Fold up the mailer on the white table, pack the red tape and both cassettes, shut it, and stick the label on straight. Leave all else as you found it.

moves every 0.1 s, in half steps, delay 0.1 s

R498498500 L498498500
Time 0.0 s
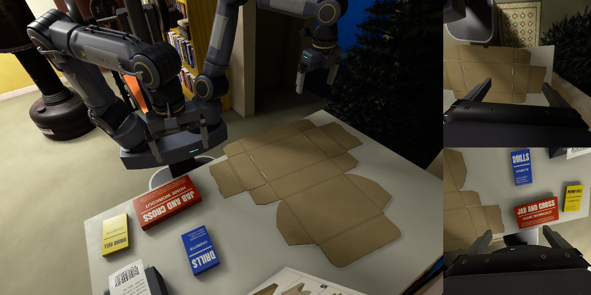C543 R468602353500600500406500466110e401538394 L571604425500600500594500534110e508535470

L496498501
L496498499 B500501500
L493498497 B500502501
L490498494 B499504501
L488498493 B499505502
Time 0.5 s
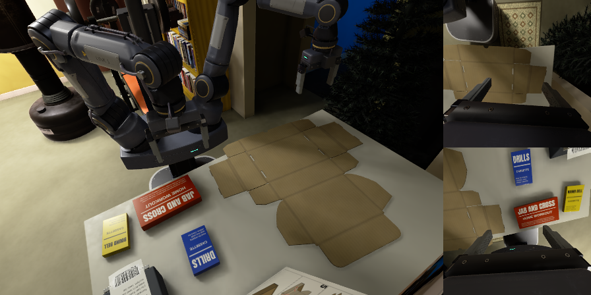C543 R468602353500600500406500466110e401538394 L571605424500600500594500534110e509535470

L486498491 B498506502
L485498489500502500500 B498507502
L480498486 B498508502
L480498486 B499510503
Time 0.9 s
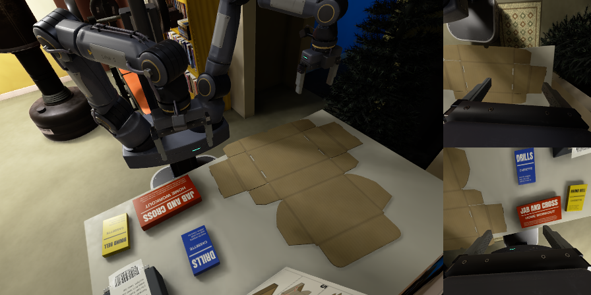C543 R471602355500600500406500465110e403538395 L571604424500600500594500534110e510535473

L478498485 B498511503
L477498483500502500500 B498511503
L473498482 B497512504
L470498476 B497513505
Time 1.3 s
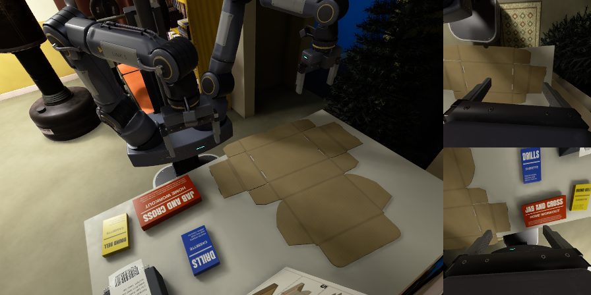C543 R476602358500600500406500465110e408538397 L571604424500600500594500534110e513535476

L472498476500502500500 B497514504
L472498478 B497514504
R496500501 L467498475500502500500 B497515504
L467498475498502500500 B497516505
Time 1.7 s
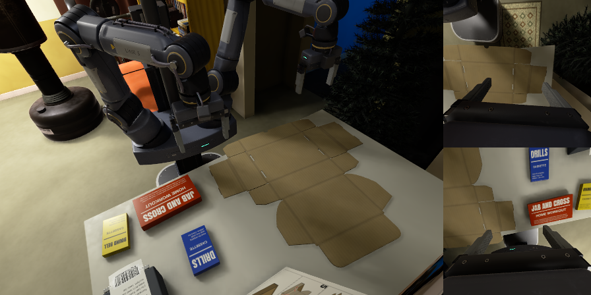C543 R482602362500600500407500463110e413538400 L570604424500600501594500534110e517535480

L465498473 B497517505
L467500473500502500500 B496517505
L464498471500502500500 B496517505
L462498472500502500500 B496517506
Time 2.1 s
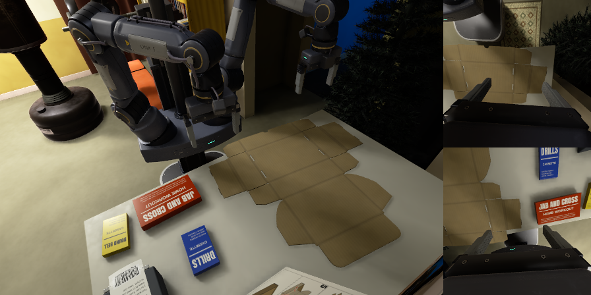C543 R489602366500600500407500462110e420538403 L570605424500600500594500534110e523535485

L462498472500502500500 B497517506
L462498470500504500500 B497518506
L462498470 B496519505
L467500473 B496518505
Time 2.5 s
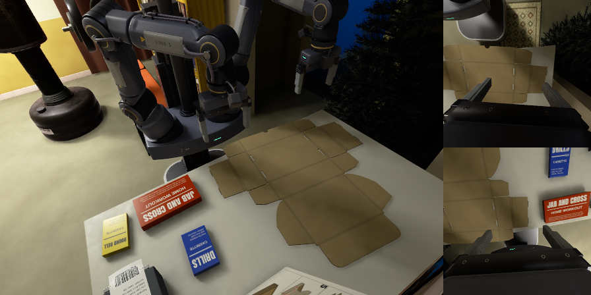C543 R497602371500600500408500461110e427538407 L570604424500600500594500533110e529535490

L464498471500502500500 B496517505
L464498471 B497517506
L465498473500502500500 B497517505
L465498473 B497517505
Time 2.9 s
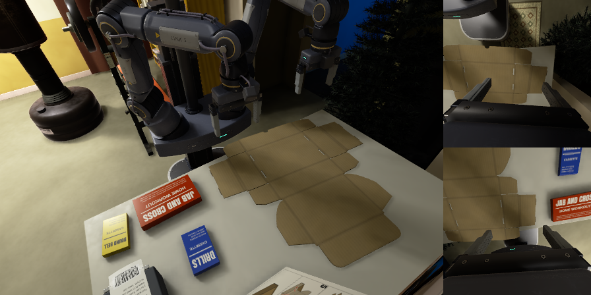C543 R504602376500600500409500459110e434538411 L570604424500600501594500534110e536535494

L467498475498502500500 B496516505
L467498475 B496516505
L470498476500504500500 B497515504
L470500476 B498514504
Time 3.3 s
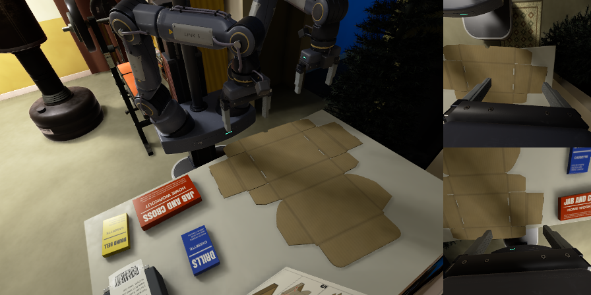C543 R512602381500600500409500458110e442538415 L570604424500600500594500534110e545536498

L472500476 B497513504
L473498482 B497513504
L475496483 B497512504
L477498483500502500500 B498511504
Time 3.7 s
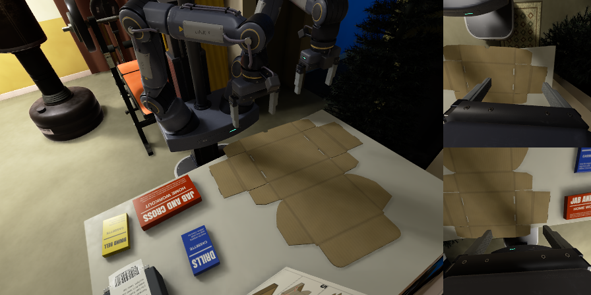C543 R517602384500600500410500457110e446538417 L570604424500600500594500534110e549536499

L479500482 B498509503
L480498486 B499509502
L483498490498502500500 B499508502
L486498491 B499507502
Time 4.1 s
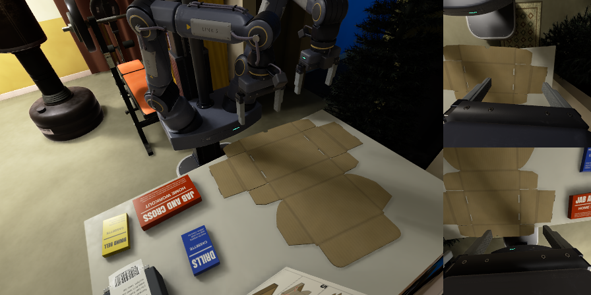C543 R521602387500600500410500456110e450538420 L570604424500600501594500534110e553536500

L488498493 B498505502
L488498493 B499504502
B499503501
L495498497
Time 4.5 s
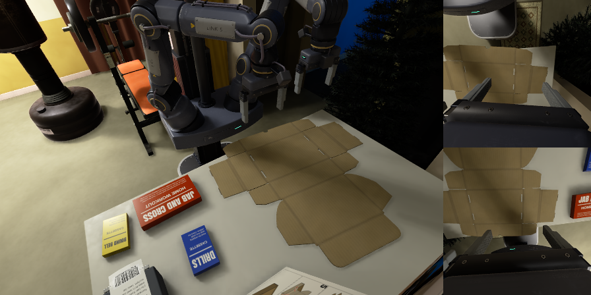C543 R523602389500600500410500456110e452538421 L570604424500600500594500534110e555536501

hold
L496498501
hold
hold
R492514500500500500460 L503514497500500500460
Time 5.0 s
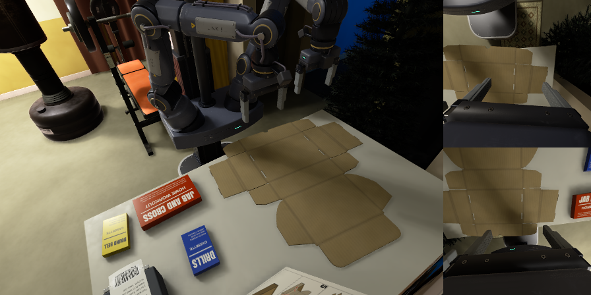C543 R523602389500600500410500456110e452538421 L569604424500600500594500534110e556536501

R483534498500502500460 L508532492500500500460
R471560492500504500460 L517558486500498500460
R463582490500506500500 L526578479
R458596489500506498460 L531592476500496498460
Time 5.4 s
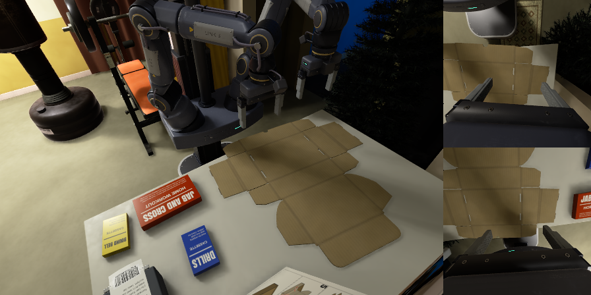C543 R521609388500600500410500457105e451538421 L571611422499600500594500534098e558537498

R456598490500506498460 L531596476500496498460
R454598488500506500460 L529596477500496500460
R458598489500506500460 L527594477500498500460
R470594493500504500460 L520592481500498498460
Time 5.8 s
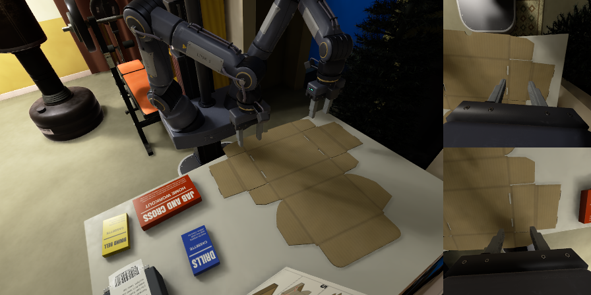C543 R512629386500600500408500461047e448538418 L578630417500600500593500536040e564541488

R481586498500502500467 L507582488
R492568500 L499564494
R500556502 L495550497
R502538501 L496534501
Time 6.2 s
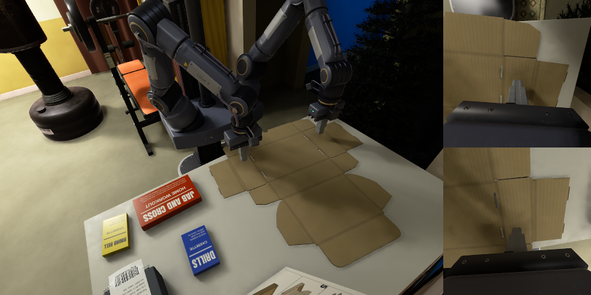C543 R508647385500600500407500463000e452541414 L581647414500600501593500537000e570546478

R500524502 L498522500
L500510500
R499506502
R499506502500500500500
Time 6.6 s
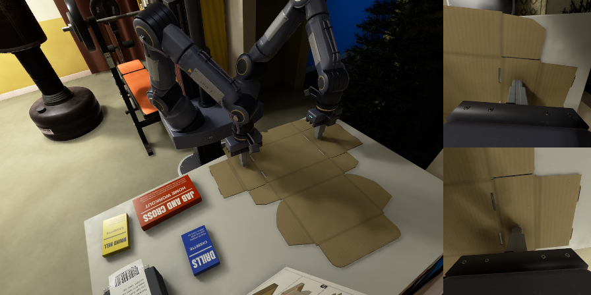C543 R508652385500600500407500463000e455543412 L580652414501600500593499537000e571547476

hold
R498506500 L499508502
R499506494500496500500 L495508503500496500500
R500506484500490500500 L491508506500490500500
R502506473500486500500 L486508510500484502500
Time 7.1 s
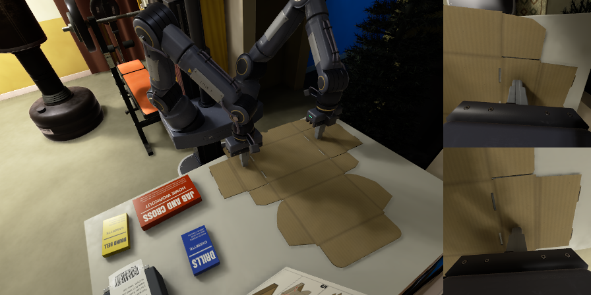C543 R508652384500600500408500461000e455543412 L580652414501600500592499538000e571547476

R502506467500484500500 L482508512500482502500
R504504472500486500500 L482506510500486502500
R500500482500490500500 L486502510500490500500
R493488496498494500500 L493490514
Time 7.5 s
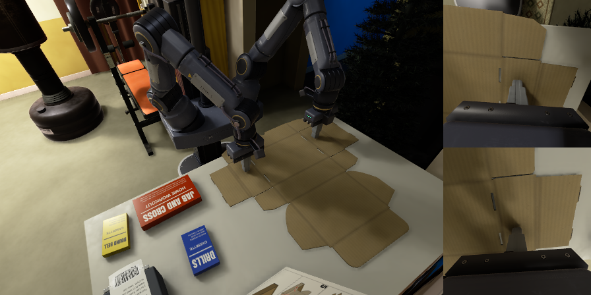C543 R509652378500600500412500452000e455545409 L578652415500600500588500548000e569546477

R479476507 L498476527502498500500
R450474524498500500500 L503474557
R422484537499500502500 L506482585501500498500
R410492544 L507492599
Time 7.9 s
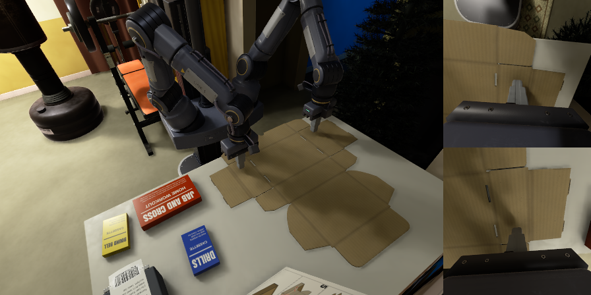C543 R503649381500600499413499451000e450543411 L578649423500600500587499549000e567543483

R413498541499500502500 L506496593501500498500
R439506529 L504506567
R467514516 L503514538
R485512508 L501512514
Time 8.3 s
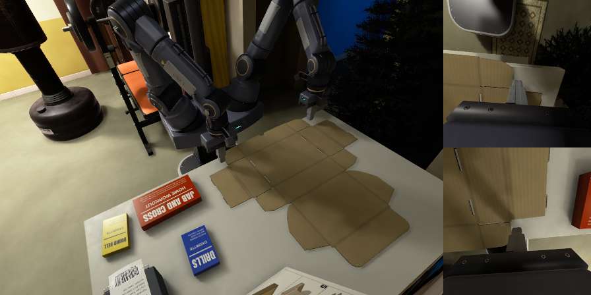C543 R488649388499600498413498451000e438538418 L579649440502600501587498549000e562539496

L499504504
hold
hold
hold
R503510503500502500500 L498508499
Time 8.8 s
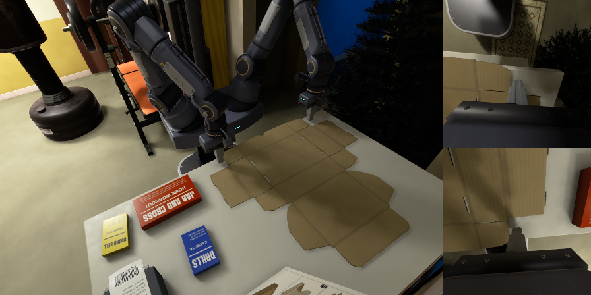C543 R487650389498600499413498451000e438538418 L579650440502600501587498549000e562539495

R506518507 L495518495500502498500
R509516510 L490516492
R513506509 L486506491
L486498493
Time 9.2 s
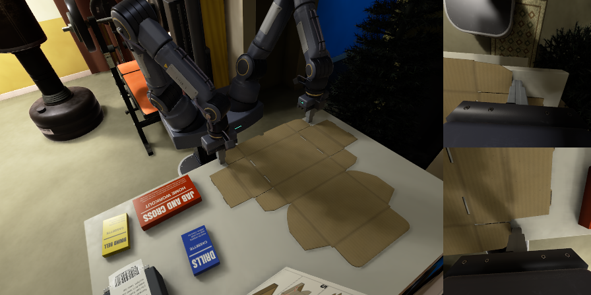C543 R489653390498600499412498452000e441538417 L578652439503600501587497548000e563539493

R505500503500500500500 L491494498
L489478496499500502500
L486458495497500507500
L476444487493500514500
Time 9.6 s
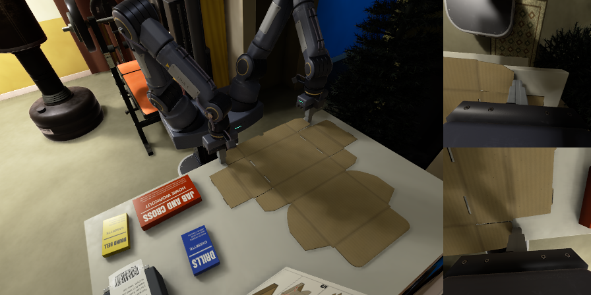C543 R489653390497600498412497452000e442538417 L578650439503600501587497549000e562539494

L462438480488502519500
L441446469488502519500
L424462458490500517500
L413496453495500512500
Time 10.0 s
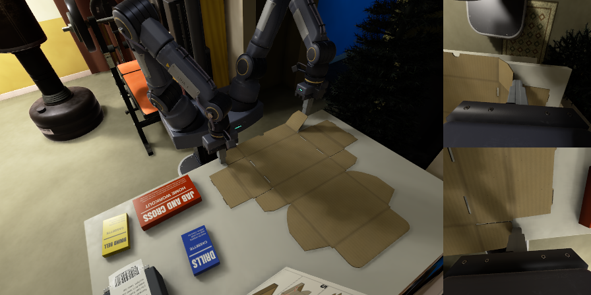C543 R489653390497600498412497452000e442538417 L570638435492600495587509548000e558537500

L418520456497500507500
R500500502 L430540463
L451548475
L470544487
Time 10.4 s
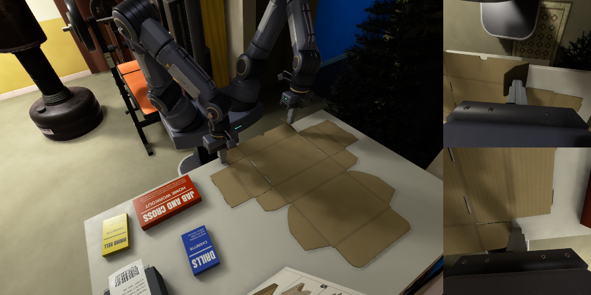C543 R489653390498600499412497452000e442538417 L554645426488599494587514548000e561539491

R500500502 L482538494
R503500503 L491528498
R505498505 L496520499
R508484506 L498510500
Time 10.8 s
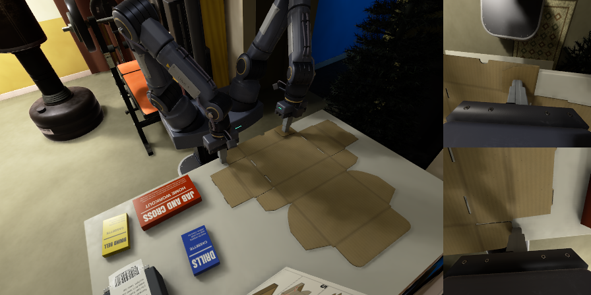C543 R489653390498600499412497452000e442538417 L551650424488599494587514548000e563540486

R510468506501500498500
R519450510506500490500
R529440518508500484500
R548440530511500479500
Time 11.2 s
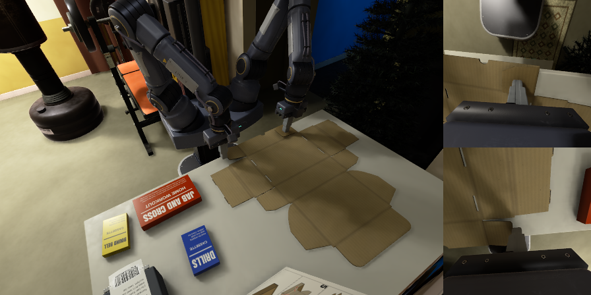C543 R491646391500600501412501452000e439537419 L552650425488599494587513548000e563540486

R567450540511500479500 L494508499
R583480548508500484500
R583512548
R574534544
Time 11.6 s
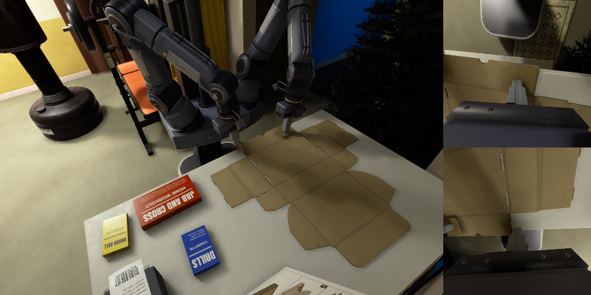C543 R505639399512599506413513452000e437536421 L551650424488599493587514548000e563540486

R557544534
R536546522 L499506502
R519538512 L501500504
R507528504 L508480508501500496500
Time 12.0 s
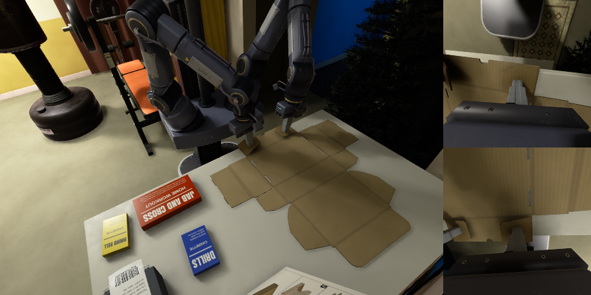C543 R515647405512599507413514453000e449539418 L551650424488599493587514548000e563540486

R500514502 L520456514504500491500
R487484497499500502500 L545442526507500486500
R472458488496500507500 L568446533510500483500
R450446473491500514500 L582466517508500484500
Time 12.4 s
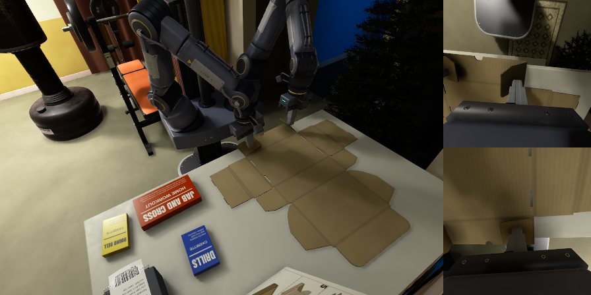C543 R515648404511599506413512452000e451540417 L558642428494600497587506548000e560538492

R432450456490500519500 L588488489507500488500
R444470435491500514500 L586506457504500493500e540522451
R464490418494500510500 L587514434
R489506402496500507500 L587516424
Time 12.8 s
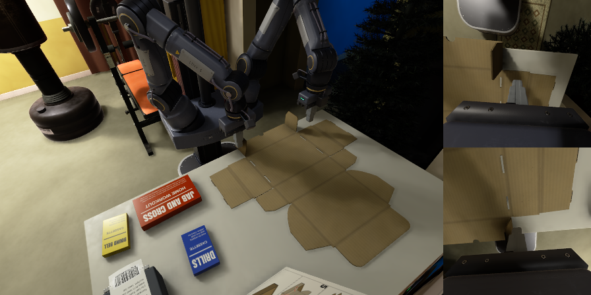C543 R504639394501600500412501452000e444537421 L576640424502600501587498549000e562539490

R508512393 L580518421
R519516389 L580518421
R524518385 L582518419
R527518387 L578516422
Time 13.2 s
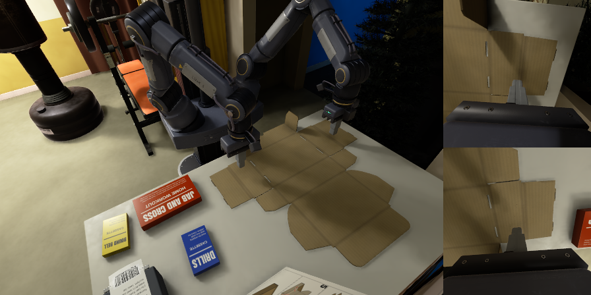C543 R506643369498600499412498452000e452544409 L595644405502600501587498549000e574551472

R525518389 L568518430
R525518396 L546522450
R521518407 L522524472
R516520437 L506516490
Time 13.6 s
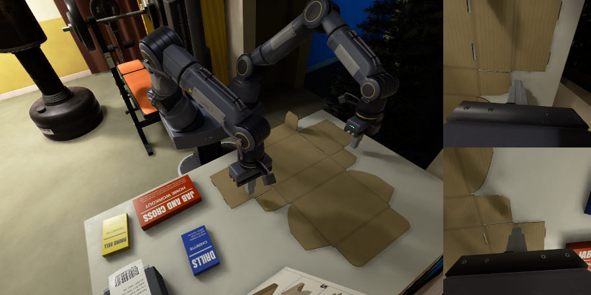C543 R511646349498600499412498452000e458553400 L605649394502600501587498548000e578559462

R509524469
R504518491
R501506498
hold
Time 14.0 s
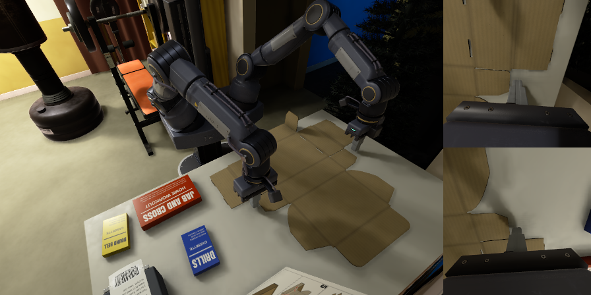C543 R513650343498600499412498452000e462560394 L606650394502600501587498549000e578561461

hold
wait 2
R497498503 L496498501
hold
L497496503
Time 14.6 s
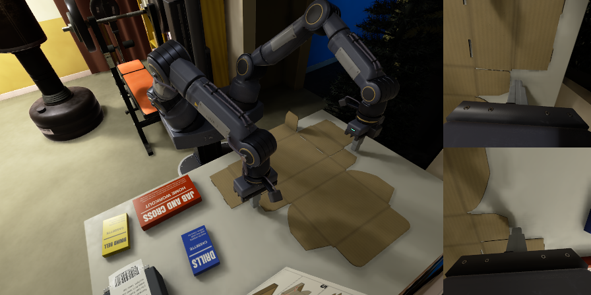C543 R513650343498600499412498452000e462560394 L605650394502600501587498549000e578560461

hold
hold
hold
R502508501 L498510500
R507516503500498500500 L494520499
